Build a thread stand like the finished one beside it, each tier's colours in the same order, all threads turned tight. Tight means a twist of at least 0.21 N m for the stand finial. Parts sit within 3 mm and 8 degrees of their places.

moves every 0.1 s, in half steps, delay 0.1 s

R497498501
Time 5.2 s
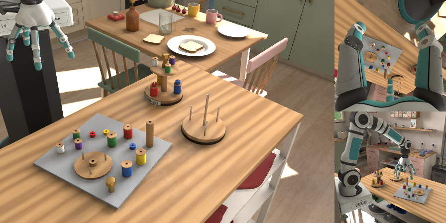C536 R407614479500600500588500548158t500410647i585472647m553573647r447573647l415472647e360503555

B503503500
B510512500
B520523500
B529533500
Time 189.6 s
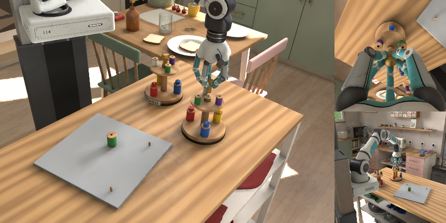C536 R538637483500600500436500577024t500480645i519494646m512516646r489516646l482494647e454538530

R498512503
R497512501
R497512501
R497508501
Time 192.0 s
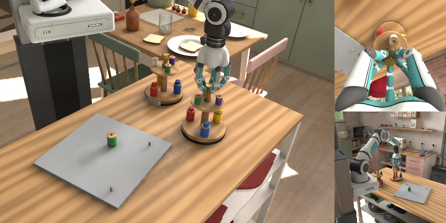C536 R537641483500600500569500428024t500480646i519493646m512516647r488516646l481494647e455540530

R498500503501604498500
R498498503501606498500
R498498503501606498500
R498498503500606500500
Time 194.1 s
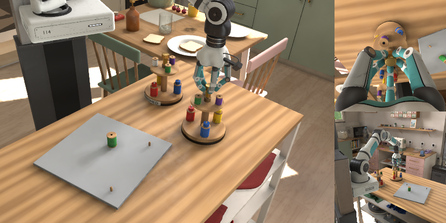C536 R538641483500600500404500528027t500478646i521493647m513517647r488517647l480493647e455540530

R497498501500438500500m501501500r499501500l499500500
R497498501500416500500t500495499i505498499m504504499r497504499l495499499
R497498501500404500500t500493500i507497499m505507499r495507499l491497499
R497498501500398500500i506498500m504505500r496506500l493498500
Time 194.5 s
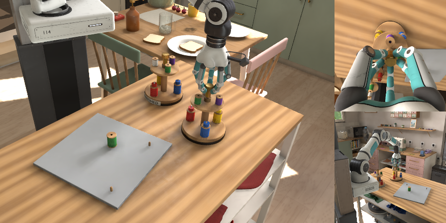C536 R538641483500600500402500479033t500476646i523493646m515520647r486519646l478493646e455540530

R496496502500398500500r497503501
R496496502501398498500m500501500
R497496501501398498500
R496498500500398500500
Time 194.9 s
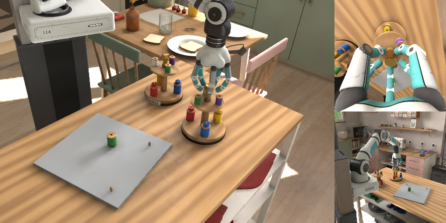C536 R537641483500600500444500417043t500471646i528491646m518524647r483524647l472491647e455540530

R497498501500398500500
R497498501500398500500
R497498501500398500500
R497498501500396500500
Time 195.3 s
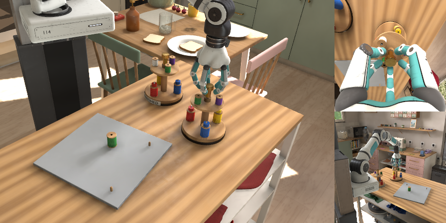C536 R537641483500600500518500402043t500471646i528491646m517524646r483524647l472491647e455540530

R497498501500396500500
R497498501500398500500
R497496501500398500500
R497496501500398500500
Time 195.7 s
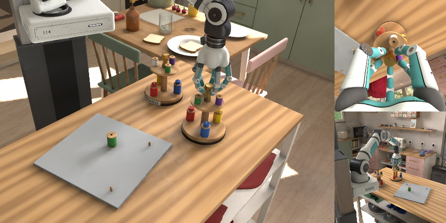C536 R537641483500600500582500442043t500471646i528491646m517524646r483524647l472491647e455540530

R497498501500398500500
R497498501500398500500
R497498501500398500500
R496496502500398500500
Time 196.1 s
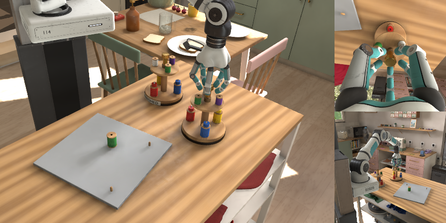C536 R537641483499600500599500515043t500471646i528491646m517524646r483524647l472491647e455540530

R496496502500398500500
R497498501501398498500
R497498501501398498500
R497498501498398499500
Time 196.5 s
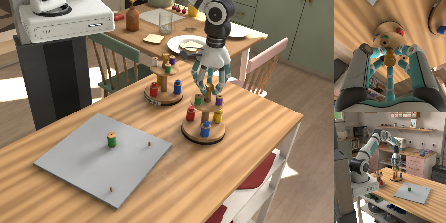C536 R537641483500600501561500580043t500471646i528491646m517524646r483524647l472491647e455540530

R497496501498396499500
R497498501500396500500
R497498501500398500500
R497498501500398500500
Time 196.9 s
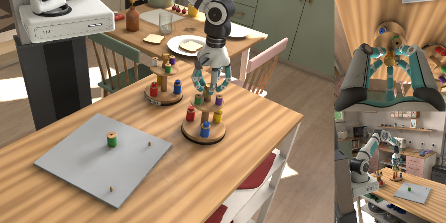C536 R537641483500600500487500599043t500471646i528491646m517524646r483524647l472491647e455540530

R496496502500406500500
R496498502500418500500
R497498501498446499500
R497498501498478499500
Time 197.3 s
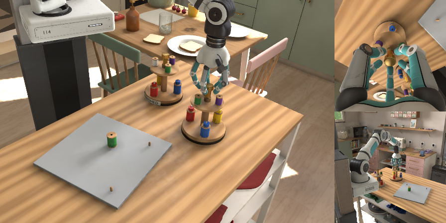C536 R537641483499600500430500571043t500471646i528491647m517524646r483524647l472491647e455540530

hold
hold
R497496501i499500500r501499500l501500500
R498496499500502500500t500504500i496501500m498497500r503496500l504501500
Ri495501500m497496500l505501500
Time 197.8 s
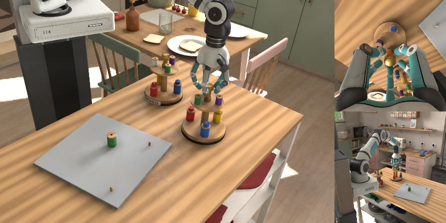C536 R537641483500600499427500568042t500471646i528491647m517524646r483523647l473491647e455540530

Rt500504500i495502500r503495500l505501500
Rt500504500i495502500m497496500r503495500l505502500
R496498502501506498500t500504500i495502500m497496500r504495500l505502500
R496498502501532498500t500504500i495502500m497496500r504495500l505502500
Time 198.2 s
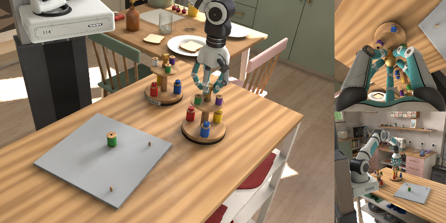C536 R538641483500600500427500569031t500476646i522493647m514520647r486518647l478493647e455540530

R497496501500562500500t500504500i495502500m497496500r504495499l505502500
R497498501500584500500t500499500i500500499m497496500r500499499l501500499
R497498501500596500500t500502499i496502498m498497498r503495497l505501498
R497498501500602500500t500505497i491503495m495494496r506491495l509502495
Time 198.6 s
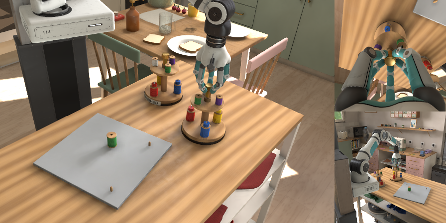C536 R538641483500600500469500595026t500478647i521493647m512517648r488517648l480494647e455540530

R497498501500602500500t500509496i487505494m493491494r508487493l514503493
R497498501500602500500t500509496i487505493m492491494r508487493l514503493
R496498500500604500500
R496496500500604500500
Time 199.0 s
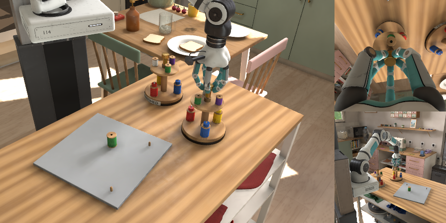C536 R538641483500600500544500590024t500479646i519493647m512516646r489516647l481494647e455540530

R496496500500602500500m493491494
R497498501500602500500
R497498501500602500500
R496496502500602500500
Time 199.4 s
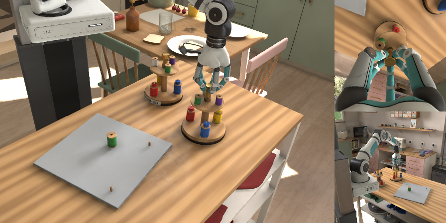C536 R538641483500600500594500534024t500479646i519493647m512516646r489516647l481494647e455540530

R496496502500602500500
R496498502500602500500
R496498502500604500500
R496496502500604500500
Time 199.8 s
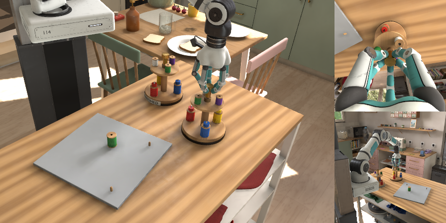C536 R538641482500600500591500459024t500479646i519493647m512516646r489516647l481494647e455540530

R496496502501602498500
R496498502501602498500
R496498502500602500500
R496498502500602500500
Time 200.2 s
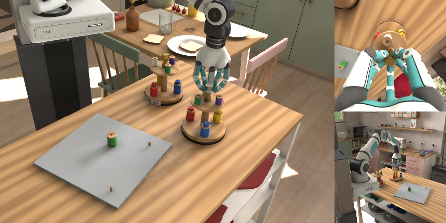C536 R537641482500600500537500407024t500479646i519494647m512516646r489516647l481494647e455540530

R496498502500602500500
R497498501500604500500
R499498502500604500500
R499496502501602498500
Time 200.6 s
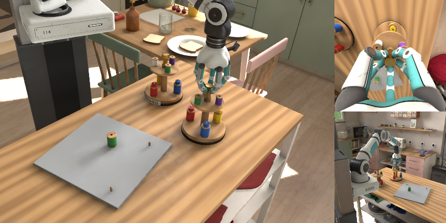C536 R537642482499600500462500408024t500479646i519493647m512516646r489516647l481494647e455540530

R499496502499602497500
R499498502498602499500
R499498502500602500500
R497496501500602500500
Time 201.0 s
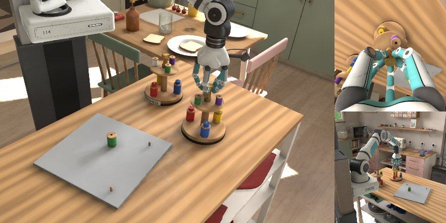C536 R537642483500600500408500460024t500479646i519494647m512516646r489516647l481495647e455540530

R497496501500594500500
R497498501500582500500
R497498501498556499500
R497496501498524499500
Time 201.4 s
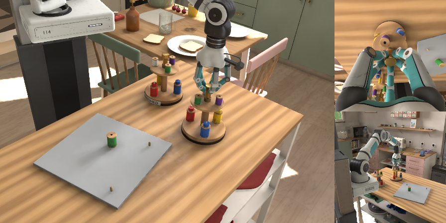C536 R537642483500600500403499524024t500479646i519493647m512516646r489516647l481494647e455540530

hold
hold
R497498501500498500500t500505497i492502496m495494496r505491495l509502495
Rt500501499i498501499m499499499r501498499l502500499
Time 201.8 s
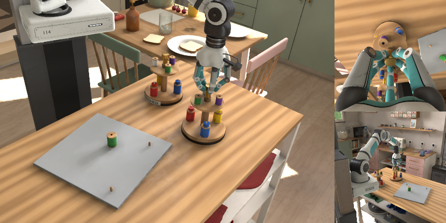C536 R537642483500600500404500529024t500479646i519493647m512516646r489516647l481494647e455540530

R497498501500498500500t500499500i501500500m501500500r500501500l499500500
R497498501500494500500m500501500r500501500
R497498501500468500500t500499500i501500500m500501500r500501500l499500500
R497498501500438500500t500499500m501501500r500501500
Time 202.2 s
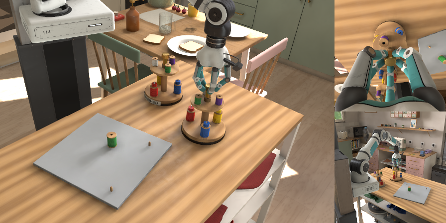C536 R537642483500600500403500524027t500478646i521493647m512518647r488517648l479494647e455540530

R497498501500416500500t500496500i503498500m503503500r498503500l497499500
R497498501501404498500t500493500i507497499m505506499r494508498l493497499
R497498501501398498500t500494500i506498500m504505500r495506499
R497496501500398500500
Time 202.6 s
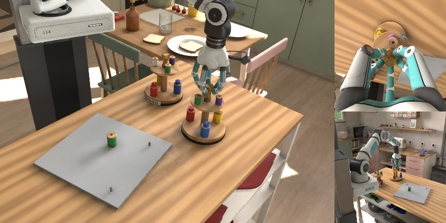C536 R537642483500600500408500460037t500473646i525492646m515521646r485522647l475492647e455540530

R497496501500398500500
R497498501500398500500i501500500
R497498501500398500500
R496498502500398500500
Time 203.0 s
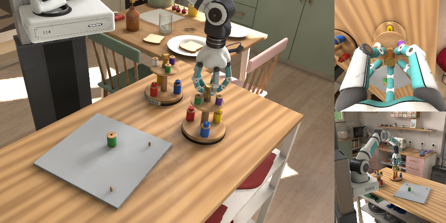C536 R538642482500600500461500408043t500471646i528491647m517523647r483524647l472491646e455540530

R496496502500398500500
R497496501500396500500
R497498501500396500500
R497498501500398500500
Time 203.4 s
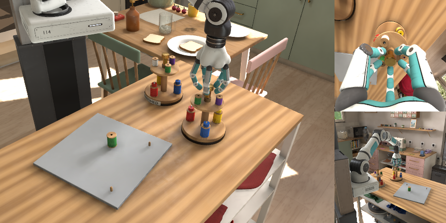C536 R537641483500600500537500407043t500471646i528491647m517523647r483524647l472491646e455540530

R497498501500398500500
R497498501500398500500
R497498501500398500500
R497496501500398500500
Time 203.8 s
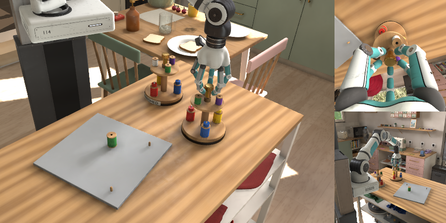C536 R537642483500600500591500459043t500471646i528491647m517523647r483524647l472491646e455540530

R497496501500398500500
R497498501500398500500
R497498501500398500500
R497498501500398500500
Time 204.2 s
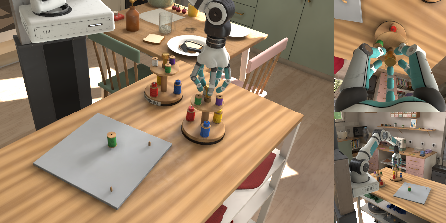C536 R538642483500600500594500534043t500471646i528491647m517523647r483524647l472491646e455540530

R496496502500398500500
R496498502500398500500
R497498501500398500500
R497498501500398500500
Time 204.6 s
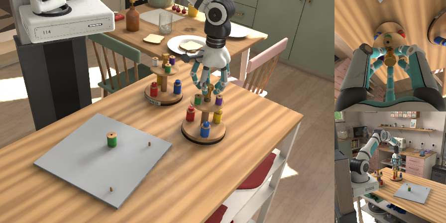C536 R537642483500600500544500590043t500471646i528491647m517523647r483524647l472491646e455540530

R497496501500398500500
R497496501500398500500
R497498501500398500500
R497498501501406498500
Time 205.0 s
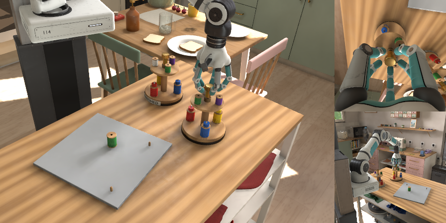C536 R538642483499600500469500595043t500471646i528491647m517523647r483524647l472491646e455540530

R497498501501416498500
R496496500498444499500
hold
R496498502500496500500
